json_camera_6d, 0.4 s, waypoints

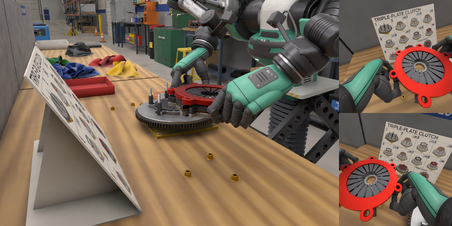R 60 -30 708, 18 98 -9, -93 14 -34, 10, tips 17 31 108, 18 67 108, 6 45 63, -10 43 56, -22 41 51. L 119 17 568, -16 71 69, 93 -13 35, 10, tips 17 -31 107, 17 -67 108, 6 -45 63, -10 -43 56, -22 -42 51. Base. Camera 342, -1 -95 -32
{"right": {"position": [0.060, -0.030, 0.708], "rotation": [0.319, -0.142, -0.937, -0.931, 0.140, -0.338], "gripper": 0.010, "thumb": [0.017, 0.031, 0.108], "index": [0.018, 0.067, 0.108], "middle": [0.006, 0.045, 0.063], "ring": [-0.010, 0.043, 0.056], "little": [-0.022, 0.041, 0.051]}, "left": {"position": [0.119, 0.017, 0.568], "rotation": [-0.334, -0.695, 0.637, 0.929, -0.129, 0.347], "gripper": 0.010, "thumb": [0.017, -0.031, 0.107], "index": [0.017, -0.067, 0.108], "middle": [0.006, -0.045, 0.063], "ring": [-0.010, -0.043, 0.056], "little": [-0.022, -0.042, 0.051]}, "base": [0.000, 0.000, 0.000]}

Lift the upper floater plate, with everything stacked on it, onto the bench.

{"right": {"position": [0.066, 0.029, 0.710], "rotation": [0.327, -0.149, -0.933, -0.929, 0.132, -0.346], "gripper": 0.000, "thumb": [0.022, 0.057, 0.089], "index": [0.022, 0.043, 0.094], "middle": [0.006, 0.045, 0.063], "ring": [-0.010, 0.043, 0.056], "little": [-0.021, 0.042, 0.051]}, "left": {"position": [0.126, 0.077, 0.567], "rotation": [-0.327, -0.693, 0.642, 0.934, -0.135, 0.330], "gripper": 0.000, "thumb": [0.022, -0.056, 0.090], "index": [0.022, -0.045, 0.093], "middle": [0.006, -0.045, 0.062], "ring": [-0.011, -0.043, 0.055], "little": [-0.021, -0.042, 0.051]}, "base": [0.000, 0.000, 0.000]}
